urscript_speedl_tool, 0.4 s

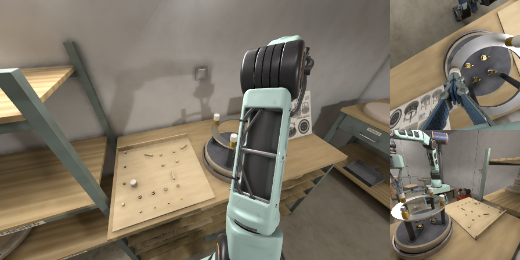R 338 397 558, 0 100 0, -100 0 -9, 0. Base. Camera 680, 0 61 79, 100 0 0

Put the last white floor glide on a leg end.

speedl(in_tool([0.006, 0.112, -0.098, 0.01, -0.03, 0.00]), a=5)
rq_move(181)
set_base([0.000, 0.000, 0.000])
